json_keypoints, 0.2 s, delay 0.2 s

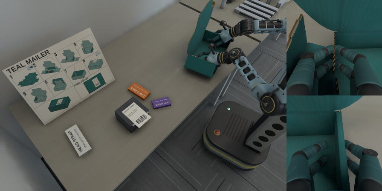R 434 -134 782, 70 0 -71, 2 -100 2, 31, tips 18 -23 131, 19 24 131, -19 23 131, -19 -23 131. L 431 106 806, 83 0 -56, 1 -100 1, 0, tips 19 6 130, 19 -6 129, -19 -7 130, -19 6 129. Base. Camera 221 946 1619, 33 -48 -81, -83 -56 -1
{"right": {"points": [350.2, -134.1, 867.6, 433.8, -108.2, 781.7, 435.1, -159.0, 782.6], "thumb": [18.1, -23.4, 130.9], "index": [18.6, 23.6, 131.0], "middle": [-18.6, 23.1, 131.2], "ring": [-18.6, -23.0, 130.8]}, "left": {"points": [331.7, 105.2, 873.9, 430.8, 95.7, 806.2, 430.6, 115.7, 806.1], "thumb": [18.7, 6.3, 130.2], "index": [18.6, -6.1, 129.3], "middle": [-18.6, -6.6, 129.7], "ring": [-18.6, 5.9, 129.3]}, "base": [0.0, 0.0, 0.000]}

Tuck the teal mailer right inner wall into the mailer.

{"right": {"points": [348.9, -141.8, 857.3, 435.0, -113.7, 774.6, 436.9, -163.9, 774.9], "index": [18.6, 23.6, 130.8], "middle": [-18.6, 22.0, 131.2], "ring": [-18.6, -23.1, 130.8]}, "left": {"points": [333.7, 104.9, 872.1, 432.0, 95.9, 803.1, 431.8, 115.9, 803.1], "thumb": [18.5, -13.8, 119.2], "index": [18.6, 25.8, 106.3], "middle": [-17.6, 23.7, 108.6], "ring": [-18.6, -25.9, 104.4]}}
